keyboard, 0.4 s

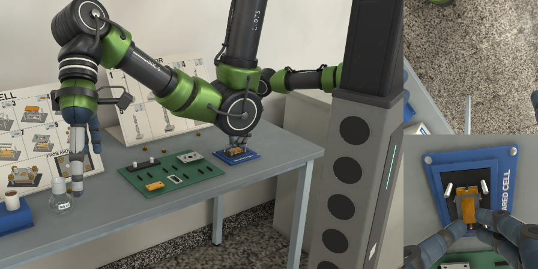R 128 627 1379, -18 98 -12, 57 0 -82, 8, tips 0 -13 146, 12 13 147, -12 13 147. L -191 360 679, 0 100 0, 9 0 -100, 126, tips 0 75 145, 12 -74 147, -12 -74 147. Base. Camera 681, 1 40 92, 100 -2 0

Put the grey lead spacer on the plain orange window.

R> f6 x8
